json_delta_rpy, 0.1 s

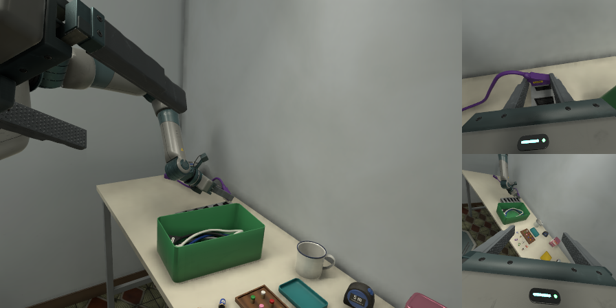R 562 -232 549, 30 83 -48, 90 -8 43, 128. L 535 615 83, 59 59 -55, 70 -71 0, 55. Camera 737 -546 627, -16 94 -30, 98 19 8

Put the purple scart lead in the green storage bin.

{"left": {"position": {"x": -0.4, "y": 1.5, "z": 10.4}, "rotation": {"roll": -0.6, "pitch": 0.5, "yaw": 0.0}, "grip": 0.35}}
